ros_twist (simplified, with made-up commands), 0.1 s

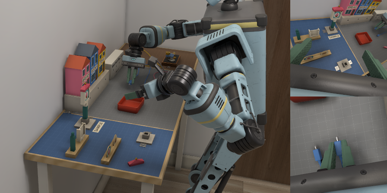R 449 -79 46, 0 44 -90, 100 2 2, 13. L 278 495 273, 68 -54 -50, -56 -82 12, 110. Base. Camera 41 1706 836, 16 -89 -43, -98 -21 7

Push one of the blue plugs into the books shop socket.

right_twist: {linear: {x: 0.016, y: 0.026, z: 0.089}, angular: {x: 0.01, y: 0.08, z: -0.67}}
right_gripper: {position: 0.000}
left_twist: {linear: {x: 0.000, y: 0.000, z: 0.000}, angular: {x: 0.00, y: 0.00, z: 0.00}}
left_gripper: {position: 0.110}
cmd_vel: {linear: {x: 0.000, y: 0.000}, angular: {z: 0.00}}
